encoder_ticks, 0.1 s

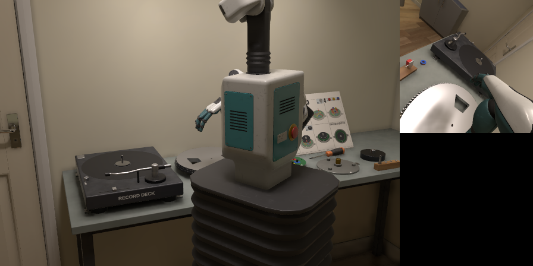R joints 23 58 100 91 -90 -47, 450 -398 198, 3 1 -100, 45 89 2, 96, tips 15 -26 115, 21 119 115, 4 120 116, -13 123 112, -29 118 91. Torso joints 359. Base. Camera -631 1002 716, 61 -73 -29, -77 -64 -1
2310,2711,3185,3084,1019,1512,96,15,-26,115,21,119,115,4,120,116,-13,123,112,-29,118,91,359,0,0,2048

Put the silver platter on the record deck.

2329,2620,3084,2986,997,1419,96,15,-28,113,21,121,114,4,122,116,-13,123,112,-29,119,91,359,0,0,2048
